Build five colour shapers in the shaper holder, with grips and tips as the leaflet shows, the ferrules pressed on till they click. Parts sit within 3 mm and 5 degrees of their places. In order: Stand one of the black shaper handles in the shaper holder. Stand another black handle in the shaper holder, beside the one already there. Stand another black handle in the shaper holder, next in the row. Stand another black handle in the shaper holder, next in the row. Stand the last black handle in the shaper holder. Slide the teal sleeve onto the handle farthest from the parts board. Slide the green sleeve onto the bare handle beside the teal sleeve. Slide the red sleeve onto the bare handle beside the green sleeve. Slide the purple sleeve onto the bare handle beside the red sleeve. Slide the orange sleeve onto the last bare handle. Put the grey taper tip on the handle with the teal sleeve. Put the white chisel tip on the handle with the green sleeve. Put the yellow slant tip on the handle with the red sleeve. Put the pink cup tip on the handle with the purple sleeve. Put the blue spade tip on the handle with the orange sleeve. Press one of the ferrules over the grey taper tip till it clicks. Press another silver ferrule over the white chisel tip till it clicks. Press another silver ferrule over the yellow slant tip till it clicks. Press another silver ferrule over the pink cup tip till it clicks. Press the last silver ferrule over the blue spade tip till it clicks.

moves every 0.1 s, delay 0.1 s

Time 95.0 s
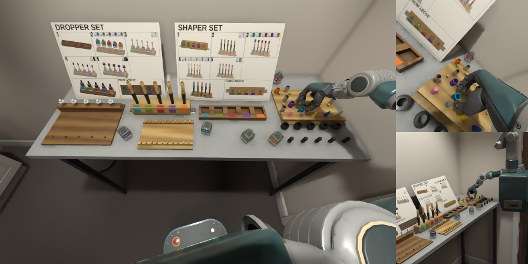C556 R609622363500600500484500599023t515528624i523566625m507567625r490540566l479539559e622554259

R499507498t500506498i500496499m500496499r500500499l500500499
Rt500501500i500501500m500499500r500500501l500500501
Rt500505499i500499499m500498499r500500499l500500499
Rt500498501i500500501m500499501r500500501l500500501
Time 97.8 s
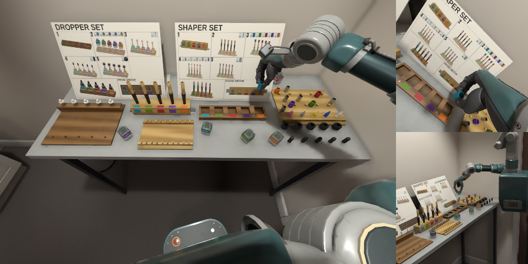C556 R553592365499600500485500599012t515534624i523560625m506561625r490542556l478542551e616552279

R443487500
R443487500e473481538
R442488500500501500500
R443488500
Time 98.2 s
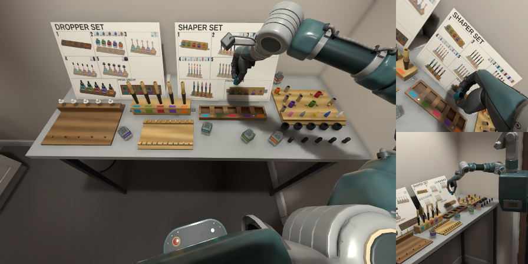C556 R531587365500600500485500599012t515534624i523560625m506561625r490542556l478542551e607549295

R442492499
R443491500
R442491500e456488533
R442492500e454488530
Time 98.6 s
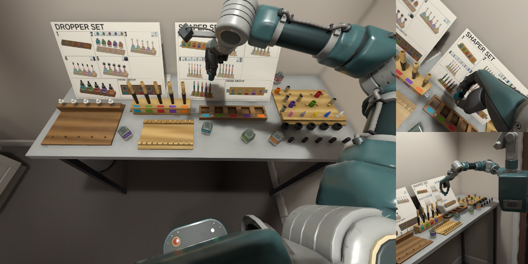C556 R508583365500600500486500599012t515534624i523560625m506561625r490542556l478542551e592543310

R442493500e452490527
R442493500e450492524
R442494500e450492520
R442494500
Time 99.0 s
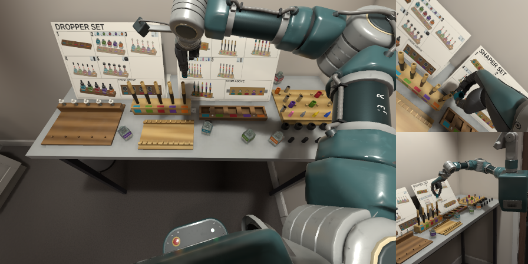C556 R485581366500600500486500599012t515534624i523560625m506561625r490542556l478542551e573538322

R442496500
R442496500500501501500
R442497499e444497507
R443497499e444496503
